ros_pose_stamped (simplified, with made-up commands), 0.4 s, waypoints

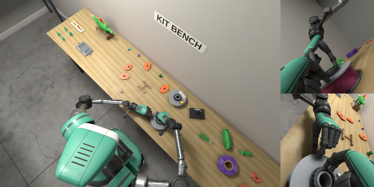R 492 -125 67, -1 -1 -100, 19 98 -1, 53, tips 17 15 124, 24 82 125, 6 83 125, -10 43 56, -22 41 51. L 463 -49 41, 27 -71 -65, -23 61 -76, 11, tips 15 -28 124, 15 -66 126, 6 -44 74, -10 -40 66, -22 -39 59. Base. Camera 235 -178 1228, 25 26 -93, 70 -72 -1
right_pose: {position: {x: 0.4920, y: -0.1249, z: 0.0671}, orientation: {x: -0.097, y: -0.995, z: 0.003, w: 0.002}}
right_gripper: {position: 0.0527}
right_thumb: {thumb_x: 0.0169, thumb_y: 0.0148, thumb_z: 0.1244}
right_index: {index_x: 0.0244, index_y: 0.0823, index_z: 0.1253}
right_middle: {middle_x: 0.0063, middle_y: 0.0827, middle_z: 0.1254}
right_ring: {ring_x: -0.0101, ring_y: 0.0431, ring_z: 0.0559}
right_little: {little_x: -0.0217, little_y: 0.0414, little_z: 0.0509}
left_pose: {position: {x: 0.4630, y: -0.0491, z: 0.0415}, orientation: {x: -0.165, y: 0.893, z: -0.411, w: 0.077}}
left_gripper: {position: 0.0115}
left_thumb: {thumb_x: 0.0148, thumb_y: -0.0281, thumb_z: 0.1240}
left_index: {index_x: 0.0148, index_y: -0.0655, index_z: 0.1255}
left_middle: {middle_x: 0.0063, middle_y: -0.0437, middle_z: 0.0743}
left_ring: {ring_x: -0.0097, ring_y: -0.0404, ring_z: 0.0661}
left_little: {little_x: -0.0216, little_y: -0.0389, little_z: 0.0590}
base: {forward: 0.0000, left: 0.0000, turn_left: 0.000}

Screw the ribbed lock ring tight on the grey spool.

right_pose: {position: {x: 0.4951, y: -0.1259, z: 0.0650}, orientation: {x: -0.393, y: -0.920, z: 0.001, w: 0.004}}
right_gripper: {position: 0.0384}
right_thumb: {thumb_x: 0.0169, thumb_y: 0.0498, thumb_z: 0.1144}
right_index: {index_x: 0.0221, index_y: 0.0635, index_z: 0.1223}
right_middle: {middle_x: 0.0059, middle_y: 0.0618, middle_z: 0.1195}
right_ring: {ring_x: -0.0102, ring_y: 0.0433, ring_z: 0.0558}
right_little: {little_x: -0.0212, little_y: 0.0409, little_z: 0.0513}
left_pose: {position: {x: 0.4643, y: -0.0480, z: 0.0284}, orientation: {x: -0.168, y: 0.899, z: -0.397, w: 0.072}}
left_gripper: {position: 0.0002}
left_thumb: {thumb_x: 0.0149, thumb_y: -0.0281, thumb_z: 0.1240}
left_index: {index_x: 0.0187, index_y: -0.0405, index_z: 0.1162}
left_middle: {middle_x: 0.0063, middle_y: -0.0437, middle_z: 0.0742}
left_ring: {ring_x: -0.0097, ring_y: -0.0404, ring_z: 0.0663}
left_little: {little_x: -0.0213, little_y: -0.0389, little_z: 0.0591}
base: {forward: 0.0003, left: 0.0003, turn_left: 0.000}
